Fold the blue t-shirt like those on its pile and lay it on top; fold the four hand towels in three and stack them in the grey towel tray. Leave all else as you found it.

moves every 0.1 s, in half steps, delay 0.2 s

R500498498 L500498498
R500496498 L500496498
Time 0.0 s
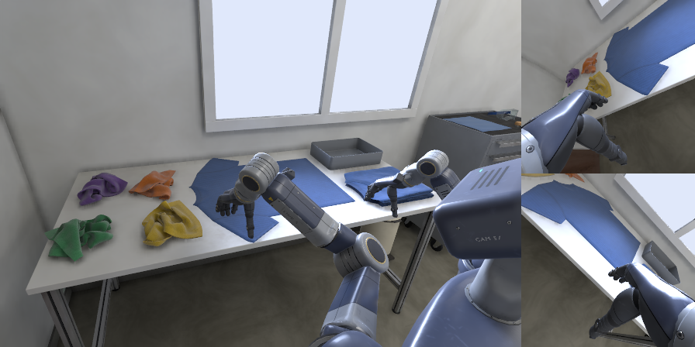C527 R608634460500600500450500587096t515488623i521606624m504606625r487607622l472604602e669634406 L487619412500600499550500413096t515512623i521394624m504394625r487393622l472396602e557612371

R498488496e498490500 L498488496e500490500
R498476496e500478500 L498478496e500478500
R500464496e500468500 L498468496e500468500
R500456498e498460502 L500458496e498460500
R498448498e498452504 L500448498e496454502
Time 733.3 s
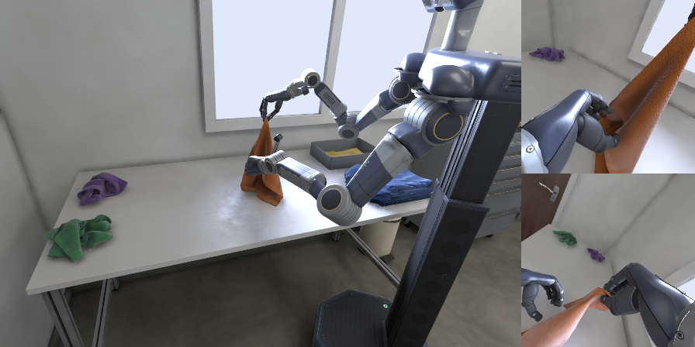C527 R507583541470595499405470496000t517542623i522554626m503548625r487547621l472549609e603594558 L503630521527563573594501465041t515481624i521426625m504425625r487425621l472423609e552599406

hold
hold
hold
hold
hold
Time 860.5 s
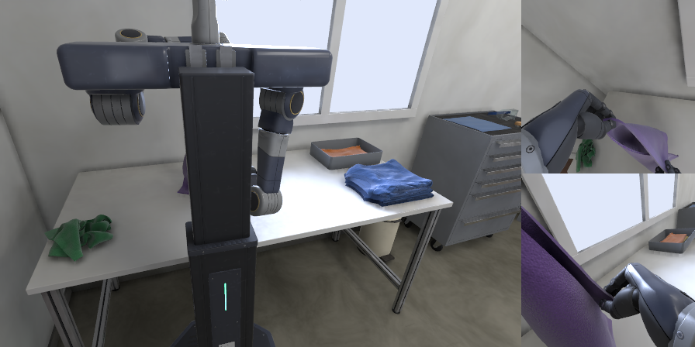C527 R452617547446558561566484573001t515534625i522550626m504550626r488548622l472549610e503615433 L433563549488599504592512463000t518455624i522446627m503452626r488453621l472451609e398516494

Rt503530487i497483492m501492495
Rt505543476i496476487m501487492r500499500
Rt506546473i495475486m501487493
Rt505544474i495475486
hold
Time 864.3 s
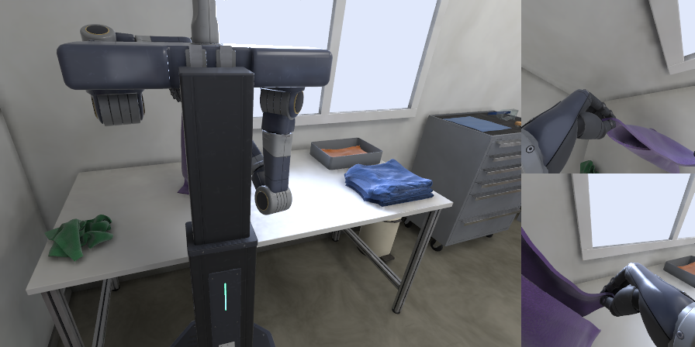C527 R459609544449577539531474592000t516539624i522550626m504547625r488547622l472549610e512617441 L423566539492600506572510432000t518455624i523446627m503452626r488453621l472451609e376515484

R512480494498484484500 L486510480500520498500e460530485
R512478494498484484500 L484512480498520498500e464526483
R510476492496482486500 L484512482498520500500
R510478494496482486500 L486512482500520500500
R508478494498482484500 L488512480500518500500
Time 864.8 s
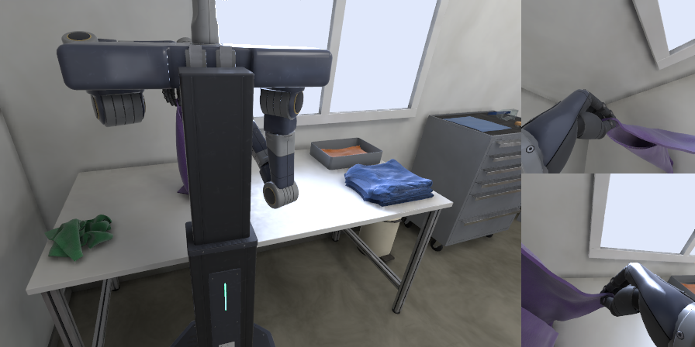C527 R462604542456585529512474596000t516540624i522550626m504547625r488547622l472549610e520618454 L419569535494600506558508419000t517455624i523446627m503452626r488453621l472451609e365520479

R506476492498482484500 L490512480498518500500
R506476492496484484500 L490514482498520498500
R506474494496484484500 L490514482500520498500
R506474494498482486500 L490514482500518500500
R504474492498482486500 L490514482498518500500e472510470
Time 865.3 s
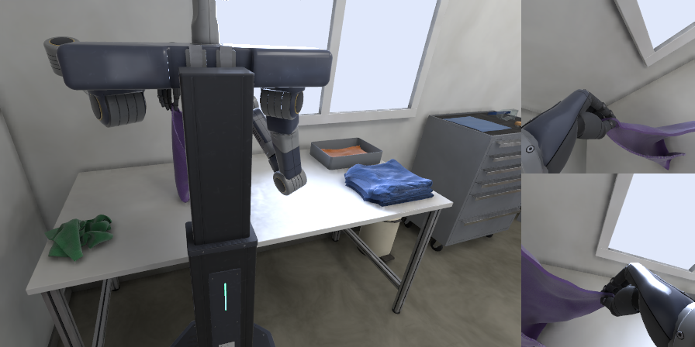C527 R464598540466592520492476597000t516541624i522550626m504547625r488547622l472549610e529614473 L416573530496600506543507410000t517455624i523446627m503452626r488453621l472451609e357524472

R504476492496482484500 L492514482498520498500e473512468
R504476492496482484500 L492514482500520498500
R502476492498482484500 L494514484500520500500
R502478492498484486500 L494514484498520500500
R500478490496484486500 L496512484498520500500
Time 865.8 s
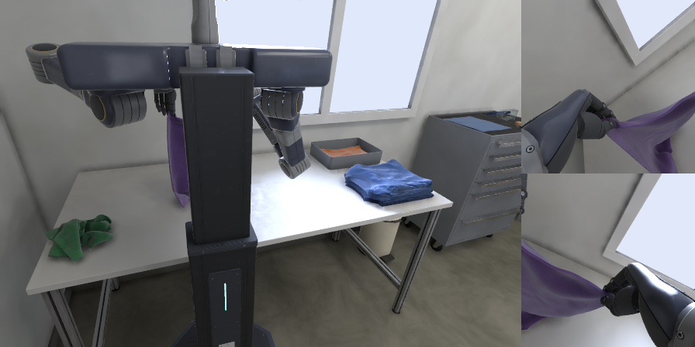C527 R465591539477596512472481594000t516541624i522551626m504547625r488547622l472549610e533606489 L413577526498600506525507403000t517454624i523445627m503452626r488453621l472451609e350527463

R500478490496482484500e509460552 L496510484500518500500
R498478490496482484500 L498512484500518498500
R498478490498482484500 L498512484500520498500
R496480490498484486500 L498510484498518500500
R498482492498486488500 L498510486498516500500e490506478
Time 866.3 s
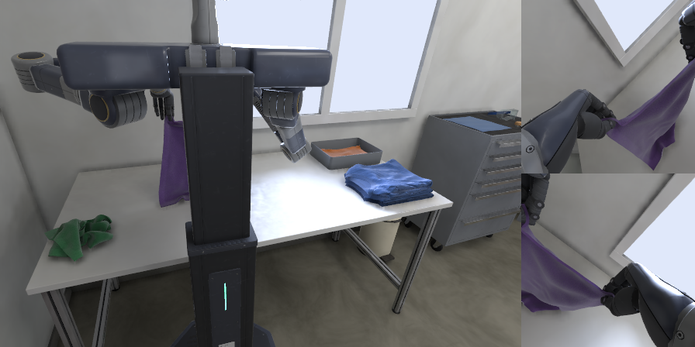C527 R465586536489599507455489589000t516541624i522551626m504547625r488547622l472549610e534596502 L412581522500600506507506400000t517454624i523445627m503452625r488453621l472451609e344533455

R498486492498488490500 L500508490500514500500
R500490494498490492500 L502504492500510500500
R500494496 L502502494
hold
hold
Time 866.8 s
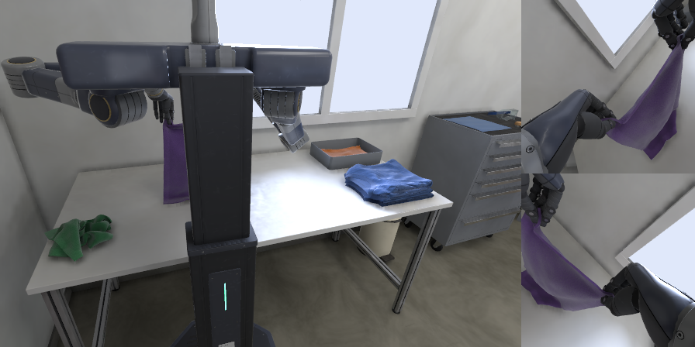C527 R465583535497600504446495584000t515541624i522551626m504547625r488547622l472549610e533590507 L412583520500600505497505400000t517454624i523445627m503452626r488453621l472451609e342534451

hold
hold
hold
hold
hold
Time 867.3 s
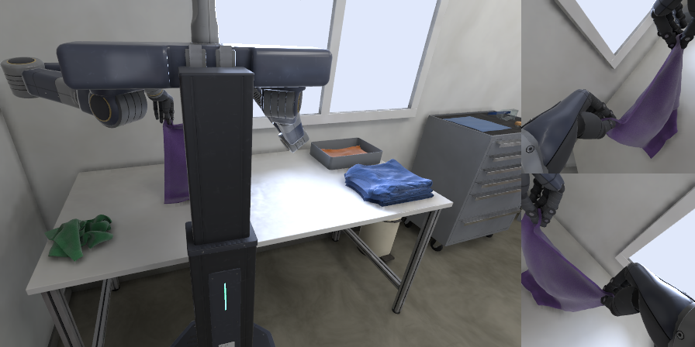C527 R465583535497600504446495584000t515541624i522551626m504547625r488547622l472549610e533590507 L412583520500600505497505400000t517454624i523445627m503452626r488453621l472451609e342534451

hold
hold
hold
hold
hold
hold
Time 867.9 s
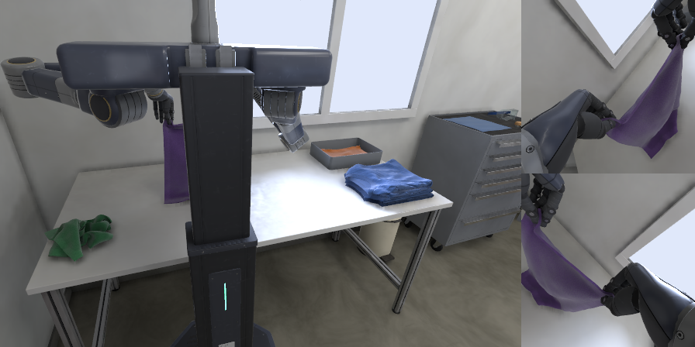C527 R465583535497600504446495584000t515541624i522551626m504547625r488547622l472549610e533590507 L412583520500600505497505400000t517454624i523445627m503452626r488453621l472451609e342534451

hold
hold
hold
B497497500
B492492501
B486486503
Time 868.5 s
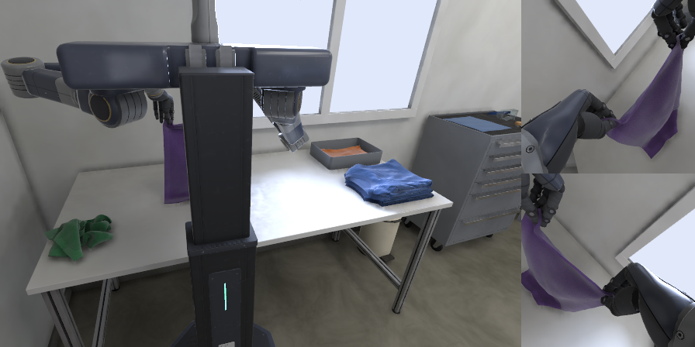C527 R465583535497600504446495584000t515541624i522551626m504547625r488547622l472549610e533590507 L412583520500600505497505400000t517454624i523445627m503452626r488453621l472451609e343534451

B481481503
B476477504
R506498496 B471473504
B467469505
B464465506
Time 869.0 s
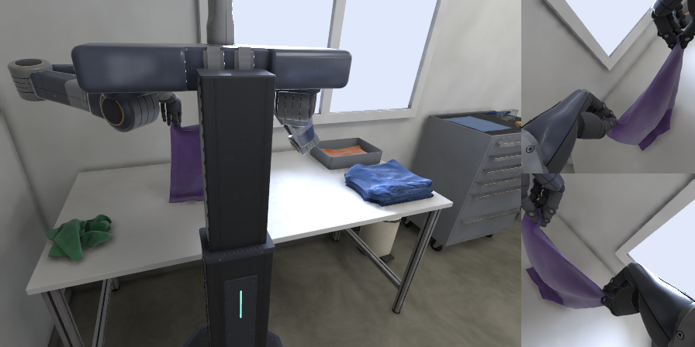C527 R477583526497600504445495583000t515541624i522551626m504547625r488547622l472549610e546590500 L425583511500600505498505400000t517454624i523445627m503452626r488453621l472451609e356534441

B461461507
B458458507
B455456507
B453454508
B451452508
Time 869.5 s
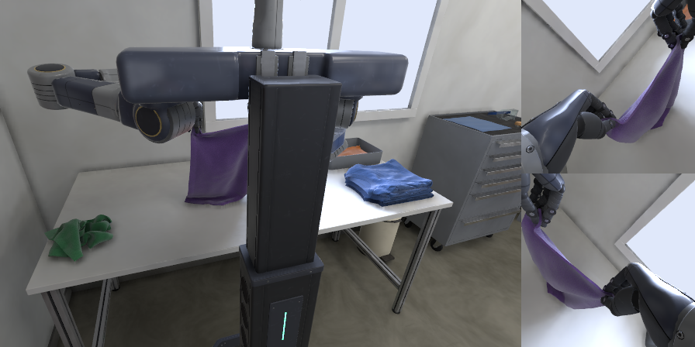C527 R501583511497600504443495582000t515541624i522551626m504547625r488547622l472549610e570590486 L449583495500600505501505400000t517454624i523445627m503452626r488453621l472451609e382534423

B450451508
B449450508
B449450509
B450451509
B451452508
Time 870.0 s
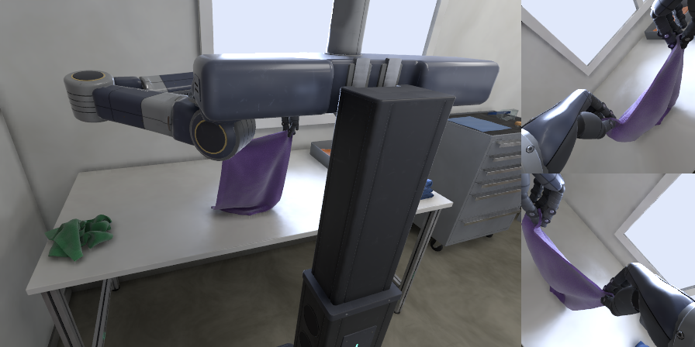C527 R532583492497600504440495580000t515541624i522550626m504547625r488547622l472549610e602590470 L480583474500600505504505400000t517454624i523445627m503452626r488453621l472451609e416534401

B452454507
B454456507
B457458507
B460460507
B464464506
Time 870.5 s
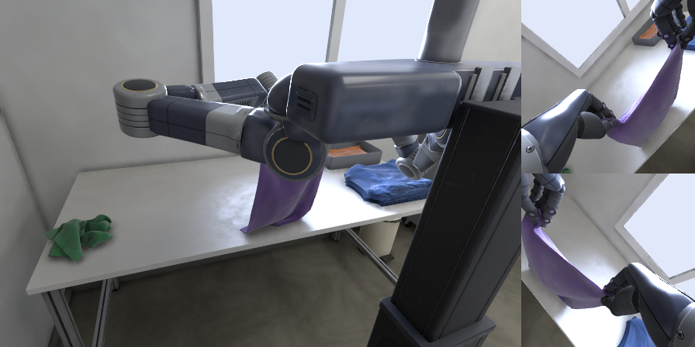C527 R561583476496600504438495578000t515541624i522550626m504547625r488547622l472549610e632590456 L510583456499600505507505400000t517454624i523445627m503452626r488453621l472451609e448534381

B468468506
B471472505
B476477504
B481482503
B486486502
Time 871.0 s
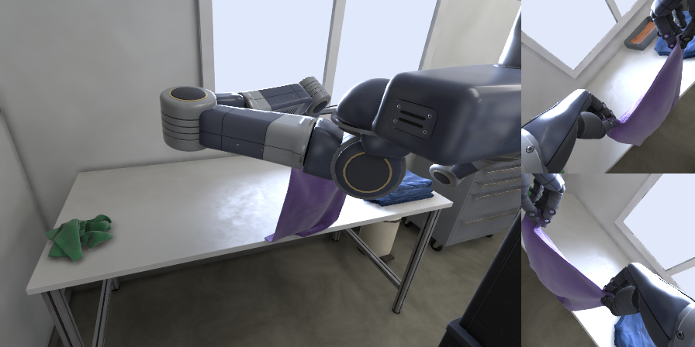C527 R581583466496600504437495577000t515541624i522550626m504547625r488547622l472549610e652590447 L531583445499600505509505401000t517454624i523445627m503452626r488453621l472451609e470534368

B490491501
B496496501
hold
hold
hold
